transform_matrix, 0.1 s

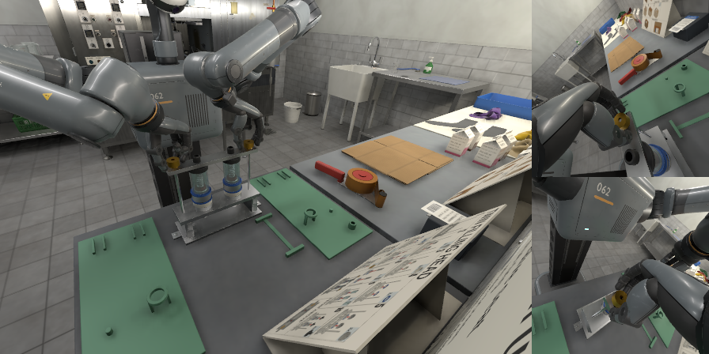R 354 -106 240, -6 -2 -100, -56 83 2, 35, tips 16 21 123, 26 73 125, 6 73 125, -13 40 67. L 356 105 239, -1 0 -100, 12 -99 0, 36, tips 17 -21 123, 26 -73 125, 6 -73 124, -13 -40 67. Base. Camera 891 -209 527, -68 49 -55, 56 83 4
right matrix: -0.826 -0.561 -0.055 0.354 -0.561 0.827 -0.016 -0.106 0.055 0.018 -0.998 0.240; gripper: 0.035; thumb: 0.016 0.021 0.123; index: 0.026 0.073 0.125; middle: 0.006 0.073 0.125; ring: -0.013 0.040 0.067
left matrix: 0.993 0.120 -0.005 0.356 0.120 -0.993 0.004 0.105 -0.005 -0.004 -1.000 0.239; gripper: 0.036; thumb: 0.017 -0.021 0.123; index: 0.026 -0.073 0.125; middle: 0.006 -0.073 0.124; ring: -0.013 -0.040 0.067
base: 0.000 0.000 0.000

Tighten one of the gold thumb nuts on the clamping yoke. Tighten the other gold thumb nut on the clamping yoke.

right matrix: -0.443 -0.896 -0.032 0.354 -0.895 0.444 -0.042 -0.104 0.052 0.010 -0.999 0.241; gripper: 0.036; thumb: 0.016 0.020 0.123; middle: 0.006 0.072 0.125
left matrix: 0.805 0.594 -0.007 0.356 0.594 -0.805 0.001 0.107 -0.005 -0.004 -1.000 0.239; gripper: 0.035; thumb: 0.017 -0.022 0.123; index: 0.026 -0.074 0.124; ring: -0.013 -0.040 0.066
